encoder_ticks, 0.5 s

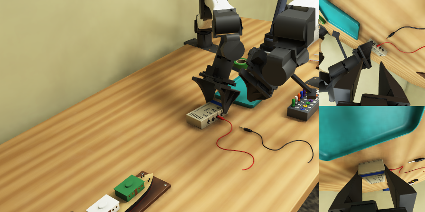R joints 53 62 35 62 112 47, 428 124 20, 50 3 -87, -3 100 1, 60. L joints -10 27 79 80 39 -73, 431 260 118, 7 -78 -62, 88 35 -33, 45. Camera 1193 852 629, -52 -70 -49, -77 63 -8
2647,2751,2452,2757,3327,2583,60,1929,2360,2943,2960,2489,1214,45

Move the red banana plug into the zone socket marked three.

2647,2748,2462,2749,3327,2582,74,1929,2360,2943,2960,2489,1214,45
